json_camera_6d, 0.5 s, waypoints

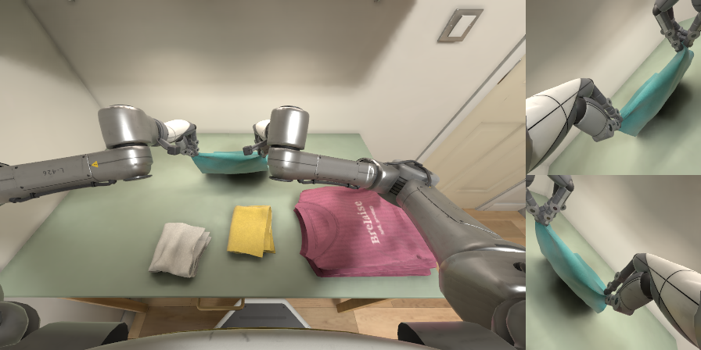R 0 -76 591, -1 50 87, -31 -82 47, 0, tips 17 41 133, 26 54 136, 3 49 134, -11 49 130. L -223 -76 591, 0 50 86, -31 82 -48, 0, tips 17 -43 132, 24 -49 134, 3 -50 135, -11 -50 131. Base. Head 0 49. Camera 1327, 0 -66 -75
{"right": {"position": [0.000, -0.076, 0.591], "rotation": [-0.951, 0.266, -0.160, -0.311, -0.824, 0.473], "gripper": 0.000, "thumb": [0.017, 0.041, 0.133], "index": [0.026, 0.054, 0.136], "middle": [0.003, 0.049, 0.134], "ring": [-0.011, 0.049, 0.130]}, "left": {"position": [-0.223, -0.076, 0.591], "rotation": [0.950, 0.270, -0.155, -0.311, 0.821, -0.479], "gripper": 0.000, "thumb": [0.017, -0.043, 0.132], "index": [0.024, -0.049, 0.134], "middle": [0.003, -0.050, 0.135], "ring": [-0.011, -0.050, 0.131]}, "base": [0.000, 0.000, 0.000], "head": [0.000, 0.851]}

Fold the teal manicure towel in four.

{"right": {"position": [0.000, -0.023, 0.595], "rotation": [-0.951, 0.246, -0.188, -0.310, -0.764, 0.566], "gripper": 0.000, "thumb": [0.021, 0.072, 0.118], "index": [0.019, 0.032, 0.125], "middle": [0.006, 0.042, 0.129], "ring": [-0.011, 0.052, 0.131]}, "left": {"position": [-0.224, -0.022, 0.595], "rotation": [0.950, 0.252, -0.184, -0.311, 0.759, -0.572], "gripper": 0.000, "thumb": [0.020, -0.068, 0.119], "index": [0.019, -0.033, 0.125], "middle": [0.005, -0.041, 0.129], "ring": [-0.011, -0.051, 0.131]}, "base": [0.000, 0.000, 0.000], "head": [-0.003, 0.851]}
